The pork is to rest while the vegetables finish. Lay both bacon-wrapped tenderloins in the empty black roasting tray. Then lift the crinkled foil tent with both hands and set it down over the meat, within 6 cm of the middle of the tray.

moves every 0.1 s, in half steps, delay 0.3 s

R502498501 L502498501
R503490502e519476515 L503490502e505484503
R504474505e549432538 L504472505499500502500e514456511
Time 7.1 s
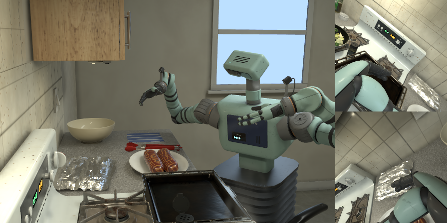C512 R485573671511516402410544497081t513490603i518589604m503590605e520613759 L570567553430527566560474575081t513510603i518411604m503411605e677591549

R505458508499500502500e559400545 L507456507e515440514
R506452506e550398537 L507450504e509442513
R505458503e532416525 L503458502e504450509
R500464500e523424519 L500466500e502456508
R497466498e524418518 L497466498e502456508
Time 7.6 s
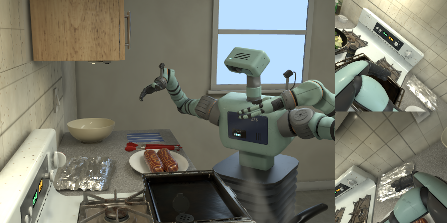C512 R485566672511515402410543497081t513490603i518589604m503590605e529600765 L571560554430527566561475575081t513510603i518411604m503411605e679583551

R498472499e523422517 L498472496e504458509
R500486500e518442509 L499488497501500498500e502472504
R502496501e512470503
Re504496500
hold
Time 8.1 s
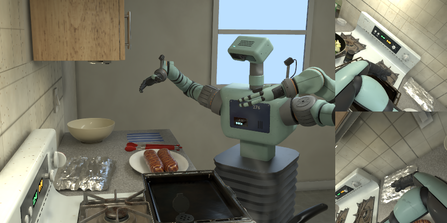C512 R485558671511515402410543497081t513490603i518589604m503590605e537574771 L570551553430527566561474575081t513510603i518411604m503411605e680569554

R500496500
L501496503t500498501i500502501m500502500
L493504515493502500500t500495501i500505501m500505500
L484514528487506499500t500496501m500505500
L472526544480510494500t500496501m500501500
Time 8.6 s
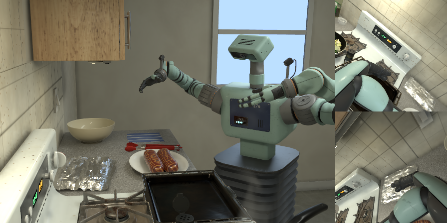C512 R485558671511515402410543497081t513490603i518589604m503590605e538573771 L570552553430527566561474575081t513510603i518411604m503411605e680569554

L459538557472512492500t500491501i500504501m500502500
R500496500501500498500 L452544564469512492500t500498500i500501500
L451544566467514493500t500496501i500504501m500502500
L452544569467514493500t500503499i500499499
L453546570467514493500m500501500
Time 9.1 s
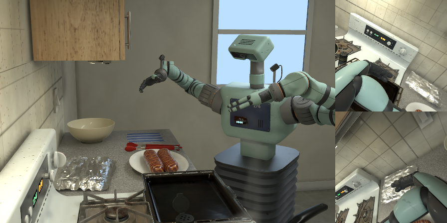C512 R485558671511516402410544497081t513490603i518589604m503590605e538573771 L561562565438544564566486574071t513501605i518418606m503416605e672570550

L454546568468514491500
L452544569468514491500i500499500
L452546569467514493500
L453546570467514493500
L453546570468514491500
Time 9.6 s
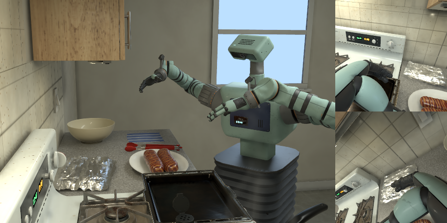C512 R485558671511516402410544497081t513490603i518589604m503590605e538572771 L547576584451568554576503565074t513503604i518417605m503417605e651571546

L453546570468514491500
L454546568467514493500e401506522
R503498502 L454546568467514493500
L453548570467516493500
L453548570467514493500
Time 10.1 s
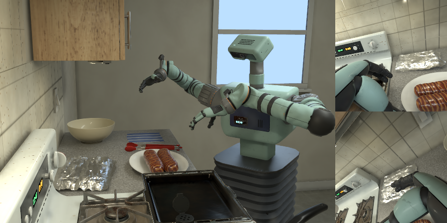C512 R485558671511516402410544497081t513490603i518589604m503590605e538572771 L535589600462584538584515552074t513504604i518417605m504417605e630571547

L454548568468514491500
L454548568468514491500
L456546565469514492500
L460542560473512494500
L470532547479510496500
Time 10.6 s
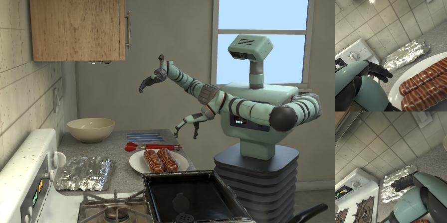C512 R484558671511516402410544497081t513490603i518589604m503590605e538572771 L520606621474596510592522531074t513504604i518417605m504417605e598571563

L483518530485506498500
L493508515
hold
hold
hold
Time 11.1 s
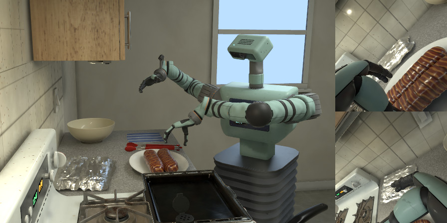C512 R484558671511516402410544497081t513490603i518589604m503590605e538572771 L513614632478597495595523520074t513504604i518417605m504417605e586571575

hold
hold
L504494500
hold
hold
hold
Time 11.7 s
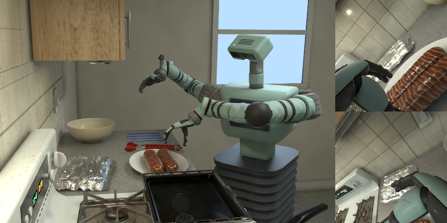C512 R484558671511516402410544497081t513490603i518589604m503590605e538572771 L513614631478597495595523520074t513504604i518417605m503417605e586571575

L496514502499502502500
L488532504
L482546505499502502500
L481554507499504502500
L484548506
L488538504
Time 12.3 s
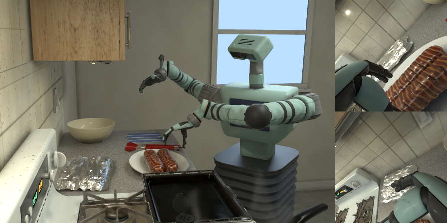C512 R485558671511516402410544497081t513490603i518589604m503590605e538572771 L510619632477597495595523519074t513504604i518417605m504417605e584576577

L493528503
L494522501
L496520500
L496520500502500501500
L492526497
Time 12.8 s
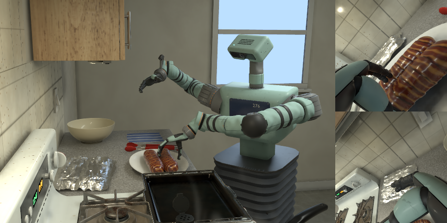C512 R485558671511516402410544497081t513490603i518589604m503590605e538572771 L506631633477597495596524518074t513504604i518417605m504417605e583583580

L489528498e495508508
R494500498500500500500 L489522495i500496499
L497512498499500497500i500496499
Lt500502500
hold
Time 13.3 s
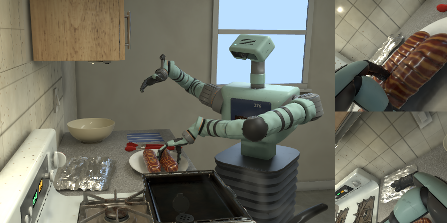C512 R486558671511516402410544497081t513490603i518589604m503590605e538573771 L505635633475597495595526518071t513503604i518419606m504418605e583586581

L502510497t500497500i500501500m500503500
Lt500495500i500505500m500505500
Lm500505500
Lt500495500i500505500m500505500
Lt500494500i500505500m500505500
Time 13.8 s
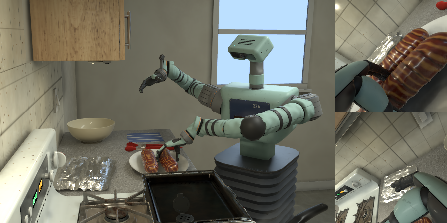C512 R485558671511515402410544497081t513490603i518589604m503590605e538573771 L504636633478597496596523518070t513501604i518419605m504419605e583585581

Li500505500m500505500
L501500498t500493500i500499500m500499500
Lt500493500i500498500m500498500
Lm500498500
Lt500494500
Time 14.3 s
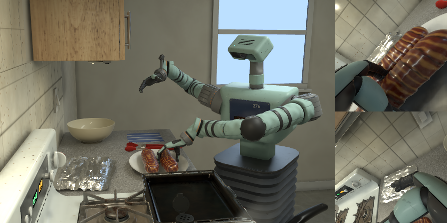C512 R485558671511515402410544497081t513490603i518589604m503590605e538573771 L504636633477597495596523517059t512497604i517425605m504425605e583586581

Lt500494500
hold
Lt500496500
Lt500496500
Lt500497500i500503500m500502500
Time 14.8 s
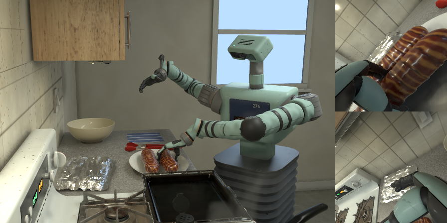C512 R485558671511516402410544497081t513490603i518589604m503590605e538573771 L504637633476597495595524517052t512488604i518423605m504424605e583586581

Lt501487498i500511500m500505499
Lt502476494i500518499m500509499
Lt502472492i500520499m500510499
Lt502471491i499521498m500511499
R504496500 Lt503472491i499520497m500512498
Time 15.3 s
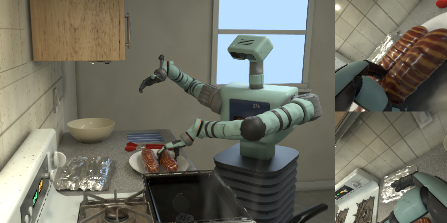C512 R484558671511516402410544497081t513490603i518589604m503590605e538573771 L504637633476597495595524518047t513485604i518425605m504425605e583586581

hold
hold
Lt503472490i500519497m500510498
Lt501482494i500518496m500507499
Lt502483494
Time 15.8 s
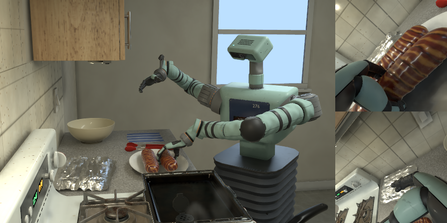C512 R484558671511516402410544497081t513490603i518589604m503590605e538573771 L504637633476597495595524518036t513480604i517431605m503431605e583586581

Lt502483494m500505500
L504492500t503482493i499511498
hold
hold
hold
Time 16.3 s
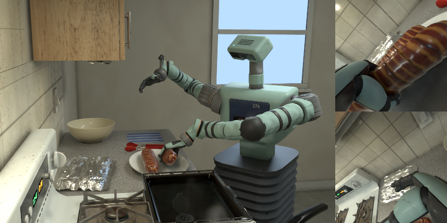C512 R484558671511516402410544497081t513490603i518589604m503590605e538573771 L504637633476597495595524517011t513468601i518444603m504444603e583586581

L506472499
L507448497
L507428493
L509412487
L509414468e514446474
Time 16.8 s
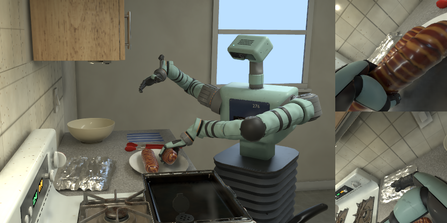C512 R484558671511516402410544497081t513490603i518589604m503590605e538573771 L504634632476597495595524518010t512467602i518443603m504446603e583583580

L509426444e525452464
L511450419e540472452
L511470400e552488445
L509482392500502500500e555496447
L509488392e556498453
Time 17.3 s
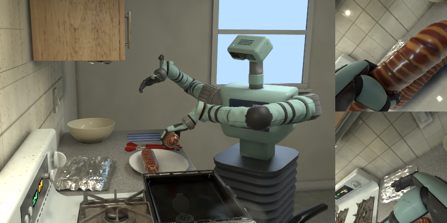C512 R484558671511515402410544497081t513490603i518589604m503590605e538573771 L506615625476597495595525517010t512467601i518443603m504446603e587573573

L511490393e551500461
L510488395e550498466
L510488395e548498469
L511488393500500500500e545498474
L511488393e539498480
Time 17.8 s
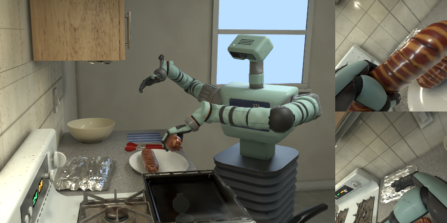C512 R484558671511516402410544497081t513490603i518589604m503590605e538573771 L508612596476597495596524516010t512467601i518443603m504446603e602572559

L509486392e531496484
L511488393500500500500e526498488
L511488393e520502491
L510486395e510506495
L510490395e501512498
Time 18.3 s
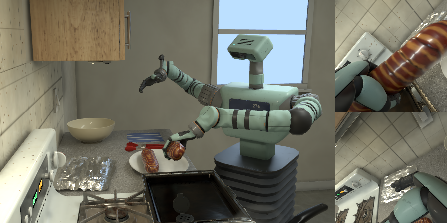C512 R485558671511516402410544497081t513490603i518589604m503590605e538573771 L509610566476597496596524516010t512467601i518443603m504446603e614571552

L508502401499502502500e493518503
L510522414
L506544438
L503560462
L502550482
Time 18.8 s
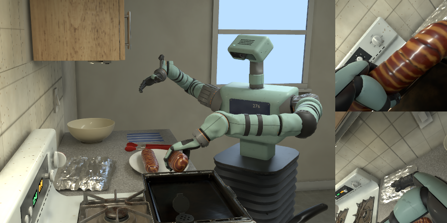C512 R484558671511516402410544497081t513490603i518589604m503590605e538573771 L511610536476597497596524515010t512467601i518443603m504446603e616574551

L503534495
L503522499
L503514502
L505504503
L503498502
